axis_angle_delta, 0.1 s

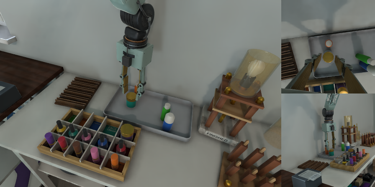R 901 156 92, 0 0 -100, 35 -94 0, 63. Base. Camera 556 -288 589, 50 55 -67, 79 -61 9

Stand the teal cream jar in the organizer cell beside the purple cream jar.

position: 0.0 0.0 -1.1; rotation: 0.16 -0.99 0.03 0.3
base: 0.0 0.0 0.0
